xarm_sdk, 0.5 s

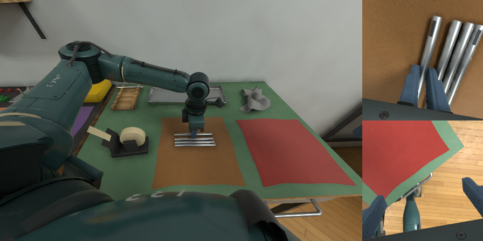R 430 -302 1021, 0 0 -100, 0 -100 0, 110. L 419 129 837, 1 0 -100, -89 -45 -1, 11. Base. Head 25 45. Camera 103 34 1235, 64 30 -71, 42 -91 0
right.set_servo_cartesian([429.8, -301.6, 1020.9, -180.0, 0.0, 0.0])
right.set_gripper_position(850)
left.set_servo_cartesian([419.1, 128.6, 836.6, -179.6, -0.1, -63.4])
left.set_gripper_position(88)
base.move(0.0, 0.0, 0.0)
head.move(25.0, 45.1)

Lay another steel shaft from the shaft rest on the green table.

right.set_servo_cartesian([429.8, -301.8, 1021.3, -180.0, 0.0, 0.0])
left.set_servo_cartesian([418.9, 128.7, 836.7, -179.6, -0.1, -63.4])
left.set_gripper_position(204)
head.move(24.8, 45.1)
